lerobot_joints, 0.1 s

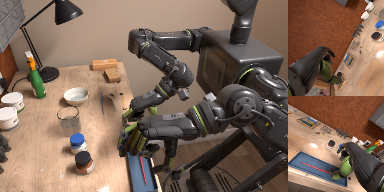R joints 98 -6 -90 103 47 -98 113, 422 160 126, 23 17 -96, 97 -8 22, 40, tips 15 9 116, 15 84 117, 6 43 74, -10 40 66, -21 39 60. L joints 108 91 -77 117 77 -58 1, 467 417 273, 51 23 -83, -83 40 -39, 39, tips 15 -10 115, 15 -84 117, 6 -44 74, -10 -41 66, -21 -39 59. Torso joints 376. Camera 521 726 651, -17 -81 -57, -98 21 0
{"right_j1.pos": 97.6, "right_j2.pos": -6.1, "right_j3.pos": -89.5, "right_j4.pos": 103.2, "right_j5.pos": 47.1, "right_j6.pos": -98.4, "right_j7.pos": 113.3, "right_grip.pos": 41, "right_thumb_x.pos": 15.1, "right_thumb_y.pos": 9.1, "right_thumb_z.pos": 115.7, "right_index_x.pos": 15.0, "right_index_y.pos": 84.2, "right_index_z.pos": 116.5, "right_middle_x.pos": 6.3, "right_middle_y.pos": 43.1, "right_middle_z.pos": 73.7, "right_ring_x.pos": -9.7, "right_ring_y.pos": 40.0, "right_ring_z.pos": 66.0, "right_little_x.pos": -21.4, "right_little_y.pos": 39.2, "right_little_z.pos": 59.7, "left_j1.pos": 108.0, "left_j2.pos": 91.1, "left_j3.pos": -77.0, "left_j4.pos": 117.4, "left_j5.pos": 77.1, "left_j6.pos": -58.5, "left_j7.pos": 1.5, "left_grip.pos": 41, "left_thumb_x.pos": 14.9, "left_thumb_y.pos": -9.5, "left_thumb_z.pos": 115.4, "left_index_x.pos": 15.1, "left_index_y.pos": -84.1, "left_index_z.pos": 116.5, "left_middle_x.pos": 6.5, "left_middle_y.pos": -43.6, "left_middle_z.pos": 74.2, "left_ring_x.pos": -10.1, "left_ring_y.pos": -40.5, "left_ring_z.pos": 66.2, "left_little_x.pos": -21.3, "left_little_y.pos": -39.5, "left_little_z.pos": 59.1, "t1.pos": 375.6}

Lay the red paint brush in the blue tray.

{"right_j1.pos": 99.5, "right_j2.pos": -4.4, "right_j3.pos": -90.1, "right_j4.pos": 107.9, "right_j5.pos": 42.8, "right_j6.pos": -98.2, "right_j7.pos": 118.9, "right_grip.pos": 41, "right_thumb_x.pos": 14.6, "right_thumb_y.pos": 9.9, "right_thumb_z.pos": 114.9, "right_index_x.pos": 14.8, "right_index_y.pos": 83.9, "right_index_z.pos": 116.2, "right_middle_x.pos": 6.3, "right_middle_y.pos": 43.2, "right_middle_z.pos": 73.8, "right_ring_x.pos": -9.7, "right_ring_y.pos": 39.9, "right_ring_z.pos": 65.6, "right_little_x.pos": -21.6, "right_little_y.pos": 39.4, "right_little_z.pos": 59.5, "left_j1.pos": 107.9, "left_j2.pos": 91.2, "left_j3.pos": -77.0, "left_j4.pos": 117.4, "left_j5.pos": 77.0, "left_j6.pos": -58.4, "left_j7.pos": 1.5, "left_grip.pos": 41, "left_thumb_x.pos": 14.6, "left_thumb_y.pos": -9.0, "left_thumb_z.pos": 115.4, "left_index_x.pos": 15.5, "left_index_y.pos": -84.7, "left_index_z.pos": 116.6, "left_middle_x.pos": 6.5, "left_middle_y.pos": -43.4, "left_middle_z.pos": 74.8, "left_ring_x.pos": -10.1, "left_ring_y.pos": -39.8, "left_ring_z.pos": 65.5, "left_little_x.pos": -21.0, "left_little_y.pos": -39.4, "left_little_z.pos": 59.1, "t1.pos": 376.0}
